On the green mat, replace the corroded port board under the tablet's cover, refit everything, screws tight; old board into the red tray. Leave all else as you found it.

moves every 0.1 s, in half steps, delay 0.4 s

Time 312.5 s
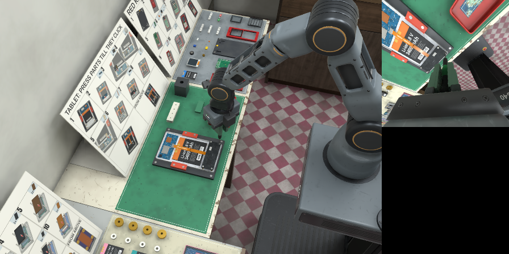C553 R523760443500600500592500539013e575646425

R500504500500540502500
R500504500500540502500
R500504500500546500500
R500504500500572500500
R500504500500602500500
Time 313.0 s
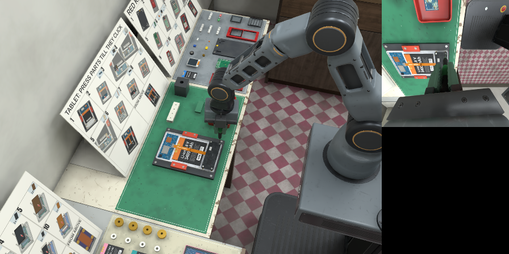C553 R523760443500600499598500482013e576646425

R500504500500616500500
R500504498500620500500
R500504498502620500500
R500504498502612500500
R500498500500572500500
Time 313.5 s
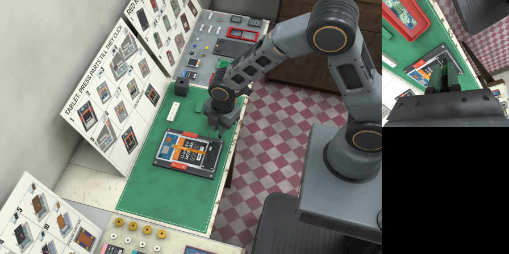C553 R523760443500600499561499421013e576646425

R500492500499520502500
R500490500500458502500
R500494500500410500500
R500498500500386500500
R500500502500382500500
